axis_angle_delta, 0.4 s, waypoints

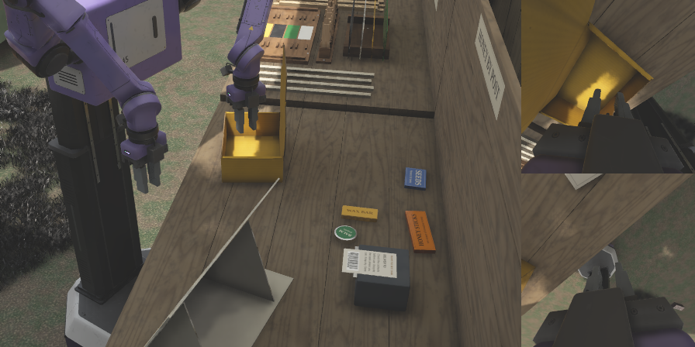R 343 -232 162, 0 0 -100, -10 -100 0, 27. L 355 144 137, -1 0 -100, -49 -87 0, 27. Base. Camera 1217 -1094 1011, -45 69 -56, 83 55 0

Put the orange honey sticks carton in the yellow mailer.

right position: -0.2 -0.1 0.0; rotation: 0.16 0.02 0.99 0.5
left position: -0.2 0.0 0.0
base: 6.0 -0.7 -14.1
